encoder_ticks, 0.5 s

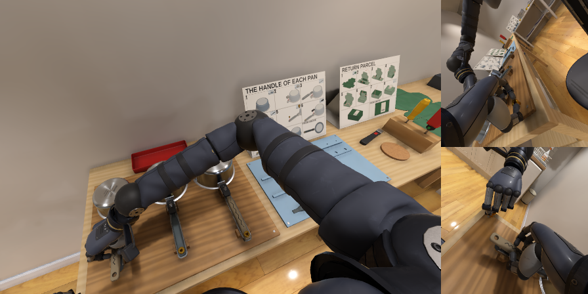R joints 80 4 -108 95 74 -34 9, 367 179 836, -3 3 -100, 1 100 3, 7, tips 18 31 107, 18 60 109, 7 45 63, -10 42 56, -22 42 51. L joints -49 55 18 126 109 -53 -102, 274 252 822, 30 -30 -91, 1 95 -31, 5, tips 20 -32 107, 19 -59 108, 7 -45 63, -10 -42 56, -22 -42 50. Torso joints 689. Base. Head -23 46. Camera 125 -31 1401, 64 -27 -72, -39 -92 0
2953,2088,820,3131,2886,1658,2150,7,18,31,107,18,60,109,7,45,63,-10,42,56,-22,42,51,1495,2677,2250,3477,3289,1449,892,5,20,-32,107,19,-59,108,7,-45,63,-10,-42,56,-22,-42,50,689,0,0,2048,1787,2569

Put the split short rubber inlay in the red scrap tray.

2987,2119,850,3167,2868,1628,2215,0,18,42,101,20,48,102,7,44,62,-10,42,56,-22,42,51,1495,2678,2249,3477,3288,1450,894,0,19,-44,101,21,-48,102,7,-45,63,-10,-43,56,-22,-42,50,689,0,0,2048,1786,2568
